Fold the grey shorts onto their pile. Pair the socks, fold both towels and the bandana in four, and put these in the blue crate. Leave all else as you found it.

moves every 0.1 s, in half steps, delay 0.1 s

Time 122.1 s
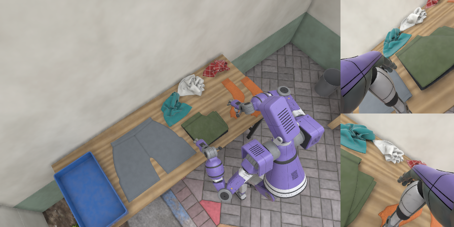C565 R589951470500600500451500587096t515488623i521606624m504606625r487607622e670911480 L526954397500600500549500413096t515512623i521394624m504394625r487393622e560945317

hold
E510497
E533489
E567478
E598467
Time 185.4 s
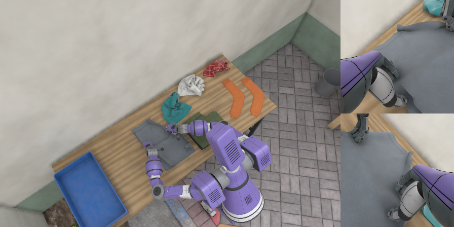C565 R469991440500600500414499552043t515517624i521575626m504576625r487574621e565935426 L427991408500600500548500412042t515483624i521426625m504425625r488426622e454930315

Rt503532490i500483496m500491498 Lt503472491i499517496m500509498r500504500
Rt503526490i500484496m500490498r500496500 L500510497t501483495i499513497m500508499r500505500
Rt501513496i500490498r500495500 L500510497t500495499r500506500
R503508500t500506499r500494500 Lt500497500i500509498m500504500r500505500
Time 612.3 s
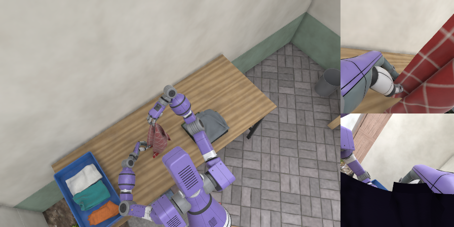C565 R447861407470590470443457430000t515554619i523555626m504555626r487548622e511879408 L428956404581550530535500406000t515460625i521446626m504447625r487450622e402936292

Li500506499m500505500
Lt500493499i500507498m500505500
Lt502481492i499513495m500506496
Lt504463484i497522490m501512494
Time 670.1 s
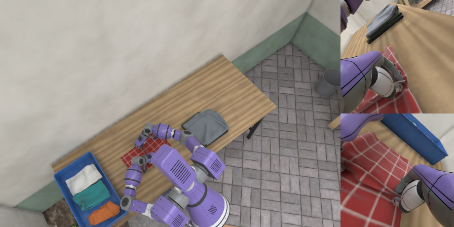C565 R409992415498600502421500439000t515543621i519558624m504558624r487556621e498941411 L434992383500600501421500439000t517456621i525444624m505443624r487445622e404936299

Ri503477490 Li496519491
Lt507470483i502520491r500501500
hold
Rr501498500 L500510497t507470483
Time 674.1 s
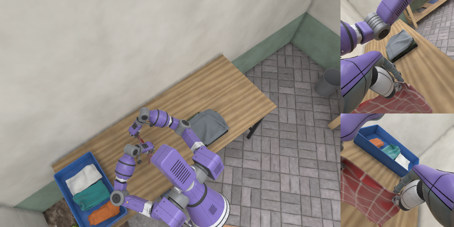C565 R410930415498600502420500440000t516545622i523558626m503554625r488549622e491917422 L434930383500600499421499439000t515455621i524444625m504445624r487447622e394907305

hold
hold
hold
hold
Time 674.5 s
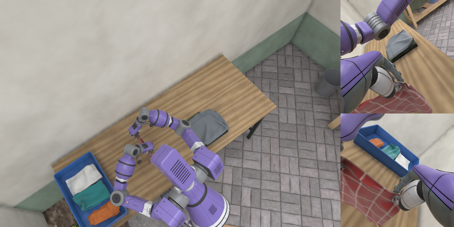C565 R410930415498600502420500440000t516545622i523558626m503554625r488549622e491917422 L434930383500600499421499439000t515455621i524444625m504445624r487447622e394907305

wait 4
R492496503 L492498503501502502500
R488492507500502503500 L482494509501504504500
R480488510501504504500 L473488514502504506500
R475486517501506507500 L468484515502504506500
R471482518502506509500 L464482516501506507500t505469482
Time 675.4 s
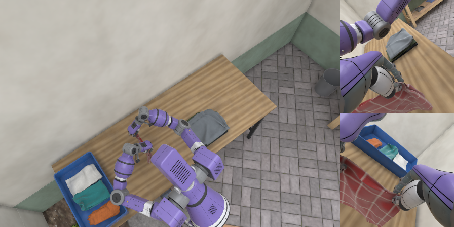C565 R407928416497600502419499441000t516545622i523557626m503554625r488549622e490915421 L431928385497600500419498441000t515455621i524444625m504445624r487448621e394905306

R469480519502506509500 L461480518502506509500
R468480520500506510500 L461480518503506510500i495521490
R469480522500506510500 L460480517501508512500m501510495r500501500
R468480520502506509500 L460480517500508510500
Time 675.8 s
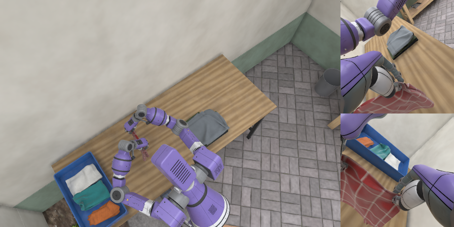C565 R400924421491599503417494445000t516545622i522557626m503554625r488549622e486912420 L422924388492600501417494445000t515455622i524444625m504445624r487448621e395901310

R468478520502506509500 L461480518502506509500
R468480520500506510500 L461478518503506510500
R469480522502506509500 L461480515501506512500
R469480522502508509500 L461478518500506510500
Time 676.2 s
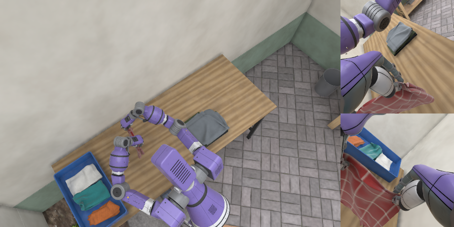C565 R393919425484599504415489448000t516545622i522557626m503554625r488549622e482907418 L413920392485599503415488449000t515455622i524444625m504445624r487449621e396896314

R468480520502508509500 L460480517502506509500
R468480520500506510500 L460480517502506509500e510470515
R468478520500506510500 L460480517503506510500
R469480522502508509500 L462480517503508510500
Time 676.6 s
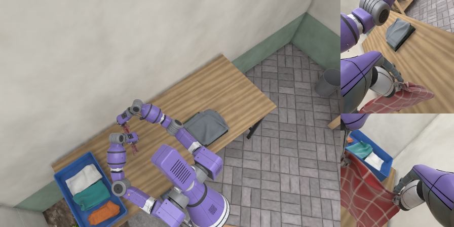C565 R386915430478597505414483452000t516545622i522557626m503554625r488549622e477902416 L404915396479598505413483453000t515455622i524444625m504445624r487449621e399890318

R470480521502506509500 L464480516500506510500
R474482518502506509500 L466482514500506510500
R476484514502506509500 L470484513502504509500
R481488512 L477488510502504506500
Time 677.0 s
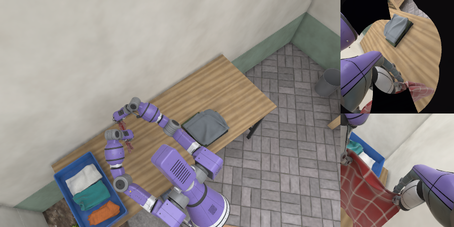C565 R380911434472596507413478456000t516545622i522557626m503554625r488549622e473895413 L396911400472596507412478457000t515455622i524444625m504445624r487449621e402885323

R486492508501502504500 L485492507
L492496503
R498500501
L500500500500500503500
